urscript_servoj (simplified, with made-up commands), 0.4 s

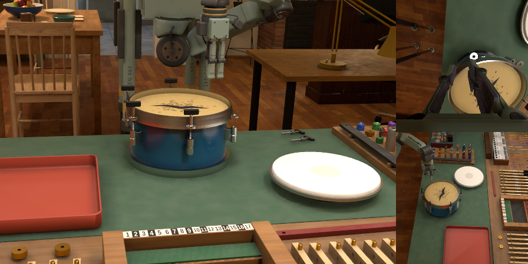R joints -75 115 63 117 -124 -101 29, 583 46 211, 1 1 -100, 99 17 1, 26. Torso joints 607. Base. Camera 2029 -320 554, -92 21 -33, 21 98 4
servoj([-1.3021, 2.0034, 1.0929, 2.0392, -2.1653, -1.7596, 0.5045])
rq_move(199)
set_torso([0.607])
set_base([0.000, 0.000, 0.0000])

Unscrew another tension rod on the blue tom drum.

servoj([-1.1012, 1.9918, 1.0322, 2.1242, -2.2195, -1.7582, 0.3415])
set_base([0.000, 0.000, -0.0001])
